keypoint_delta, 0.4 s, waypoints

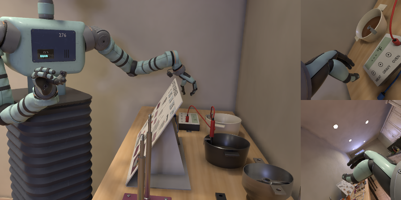R -247 121 742, 81 -14 -57, -55 -52 -65, 26, tips 13 20 104, 18 59 106, 4 59 105. L 204 287 1401, 1 96 27, -99 -2 13, 23, tips 13 -21 104, 18 -57 105, 4 -57 105. Base. Camera 438, 1 23 97, 100 -4 0

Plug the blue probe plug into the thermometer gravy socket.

R500500500502503503497498497t500500500i500500500m500500500 L406591589575510445563485454t500500500i500500500m500500500 B500500500
